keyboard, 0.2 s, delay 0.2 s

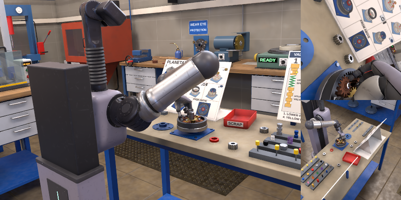R 128 405 1255, 14 98 -13, 67 0 74, 24, tips 12 14 104, 13 65 105, 5 36 63, -8 34 56. Base. Camera 1268, -2 24 97, 100 6 0

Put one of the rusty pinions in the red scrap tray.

> x7 thumb 0 3 0 index 0 -2 0
